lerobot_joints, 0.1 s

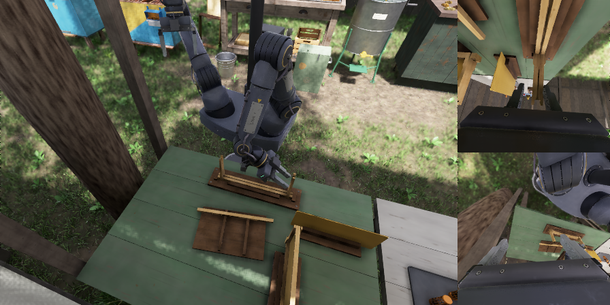R joints -47 -30 -1 102 -18 105 4, 205 -217 449, 24 17 -96, -57 82 0, 110. L joints -32 40 -31 121 -57 64 152, 347 337 135, -16 77 -61, -98 -20 0, 39. Torso joints 516. Base. Camera 868 404 845, -56 -35 -75, -51 86 -2
{"right_j1.pos": -46.8, "right_j2.pos": -30.5, "right_j3.pos": -1.1, "right_j4.pos": 102.1, "right_j5.pos": -18.3, "right_j6.pos": 104.7, "right_j7.pos": 3.6, "right_grip.pos": 100, "left_j1.pos": -32.0, "left_j2.pos": 39.5, "left_j3.pos": -31.4, "left_j4.pos": 120.6, "left_j5.pos": -57.3, "left_j6.pos": 64.2, "left_j7.pos": 152.0, "left_grip.pos": 36, "t1.pos": 515.8, "forward.pos": 0.0, "left.pos": 0.0, "turn_left.pos": 0.0}

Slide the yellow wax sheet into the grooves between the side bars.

{"right_j1.pos": -46.8, "right_j2.pos": -30.5, "right_j3.pos": -1.1, "right_j4.pos": 102.1, "right_j5.pos": -18.3, "right_j6.pos": 104.7, "right_j7.pos": 3.7, "right_grip.pos": 100, "left_j1.pos": -30.6, "left_j2.pos": 32.1, "left_j3.pos": -30.8, "left_j4.pos": 113.9, "left_j5.pos": -53.7, "left_j6.pos": 68.1, "left_j7.pos": 140.0, "left_grip.pos": 24, "t1.pos": 515.8, "forward.pos": -0.3, "left.pos": 0.2, "turn_left.pos": 0.0}
